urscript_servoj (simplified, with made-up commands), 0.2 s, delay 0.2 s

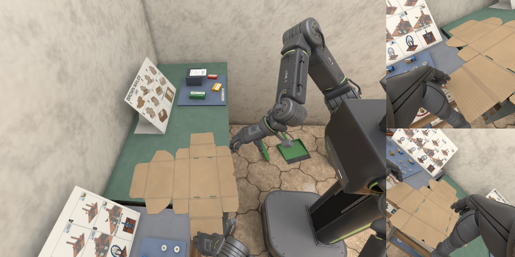R joints 141 15 -114 114 95 -67 95, 445 17 268, 0 0 -100, 100 0 0, 81, tips 13 -10 103, 18 89 104, 3 90 105, -11 90 102, -24 88 86. L joints 45 52 -40 95 67 -69 35, 566 253 52, -16 -36 -92, -99 2 16, 81, tips 13 10 103, 18 -89 104, 3 -90 105, -11 -90 102, -24 -88 86. Torso joints 664. Base. Camera 537 416 844, 14 -65 -75, -99 -11 -10
right: servoj([2.4599, 0.2679, -1.9851, 1.9846, 1.6551, -1.1639, 1.6520])
right: rq_move(0)
right: set_thumb([0.013, -0.010, 0.103])
right: set_index([0.018, 0.089, 0.104])
right: set_middle([0.003, 0.090, 0.105])
right: set_ring([-0.011, 0.090, 0.102])
right: set_little([-0.024, 0.088, 0.086])
left: servoj([0.7844, 0.9086, -0.6970, 1.6552, 1.1735, -1.2010, 0.6148])
left: rq_move(0)
left: set_thumb([0.013, 0.010, 0.103])
left: set_index([0.018, -0.089, 0.104])
left: set_middle([0.003, -0.090, 0.105])
left: set_ring([-0.011, -0.090, 0.102])
left: set_little([-0.024, -0.088, 0.086])
set_torso([0.664])
set_base([0.000, 0.000, 0.0000])

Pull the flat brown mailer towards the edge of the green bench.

right: servoj([2.4603, 0.2680, -1.9841, 1.9847, 1.6565, -1.1640, 1.6519])
left: servoj([1.1572, 0.8090, -1.1115, 1.5291, 1.0836, -1.1884, 0.6456])
set_base([0.000, 0.000, -0.0001])
